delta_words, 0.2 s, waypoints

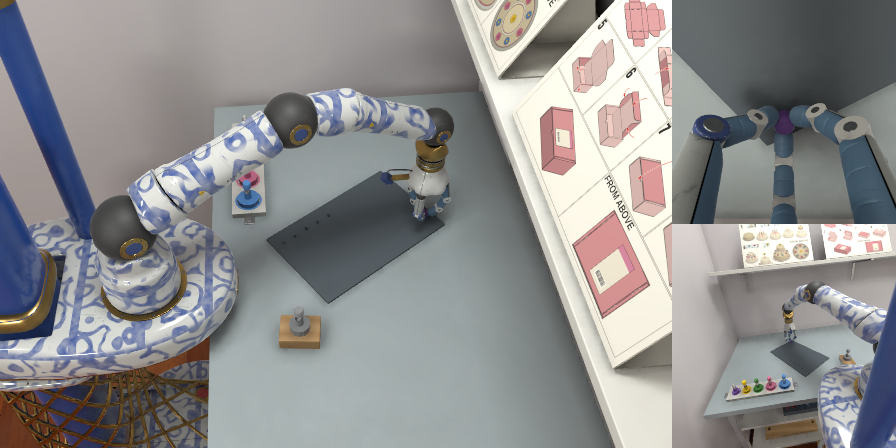R 198 1189 1057, 0 100 0, 41 0 91, 14, tips 0 -14 146, 12 7 146, -14 8 146. Base. Camera 1220, 0 76 65, 100 0 0

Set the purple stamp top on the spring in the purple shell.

R left 37 up 10 away 25 tipaway 0 close 14t500507497i489493494m511495495 B500500500
